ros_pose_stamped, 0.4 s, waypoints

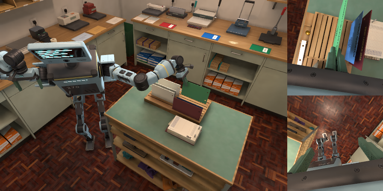R 382 -202 434, 0 0 -100, 0 -100 0, 110. L 275 825 237, 33 37 -87, 75 -67 0, 1. Base. Camera 1313 334 1166, -72 11 -69, 15 99 0
right_pose: {position: {x: 0.3816, y: -0.2021, z: 0.4342}, orientation: {x: -1.000, y: 0.000, z: 0.000, w: 0.000}}
right_gripper: {position: 0.1100}
left_pose: {position: {x: 0.2752, y: 0.8249, z: 0.2366}, orientation: {x: -0.882, y: -0.395, z: -0.233, w: 0.106}}
left_gripper: {position: 0.0012}
base: {forward: 0.0000, left: 0.0000, turn_left: 0.000}

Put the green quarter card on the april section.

right_pose: {position: {x: 0.3817, y: -0.2019, z: 0.4340}, orientation: {x: -1.000, y: 0.000, z: 0.000, w: 0.000}}
left_pose: {position: {x: 0.3643, y: 0.7709, z: 0.2744}, orientation: {x: -0.884, y: -0.342, z: -0.121, w: 0.294}}
left_gripper: {position: 0.0001}
